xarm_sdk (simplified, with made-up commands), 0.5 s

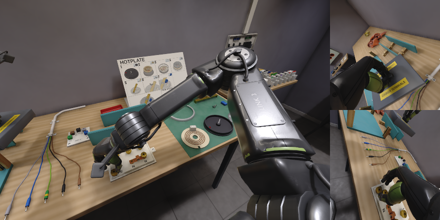R 402 -28 909, -1 0 -100, 80 60 0, 30, tips 15 25 124, 24 69 126, 7 69 125, -10 40 66, -21 39 59. L 652 247 1047, -1 0 -100, -39 -92 0, 9, tips 16 -35 123, 24 -60 125, 6 -59 125, -10 -43 56, -22 -41 51. Base. Head -32 36. Camera 98 -46 1323, 69 -43 -59, -53 -85 0
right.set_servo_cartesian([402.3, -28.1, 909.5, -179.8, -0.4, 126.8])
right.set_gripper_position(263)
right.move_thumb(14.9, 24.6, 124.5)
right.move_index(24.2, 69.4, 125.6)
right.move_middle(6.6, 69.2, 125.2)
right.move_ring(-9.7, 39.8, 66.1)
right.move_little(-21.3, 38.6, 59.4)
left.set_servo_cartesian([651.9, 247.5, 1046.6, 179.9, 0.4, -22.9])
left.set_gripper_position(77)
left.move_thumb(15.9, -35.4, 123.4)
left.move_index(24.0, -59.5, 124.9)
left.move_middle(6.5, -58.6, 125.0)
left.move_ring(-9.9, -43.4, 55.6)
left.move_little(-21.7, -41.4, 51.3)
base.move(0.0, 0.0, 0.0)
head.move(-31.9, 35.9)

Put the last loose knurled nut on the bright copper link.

right.set_servo_cartesian([402.3, -28.1, 892.9, -180.0, -0.3, 127.1])
right.set_gripper_position(262)
right.move_thumb(14.8, 24.8, 124.4)
right.move_index(23.7, 70.2, 125.7)
right.move_middle(6.6, 69.0, 125.1)
right.move_ring(-9.8, 39.7, 66.1)
right.move_little(-20.5, 38.8, 58.6)
left.set_servo_cartesian([651.4, 247.4, 1047.4, 179.9, 0.3, -22.9])
left.set_gripper_position(0)
left.move_thumb(16.2, -53.4, 116.4)
left.move_index(22.4, -51.2, 122.6)
left.move_middle(5.3, -49.1, 120.8)
left.move_ring(-10.1, -43.7, 55.3)
left.move_little(-21.3, -41.4, 51.3)
head.move(-31.8, 35.9)
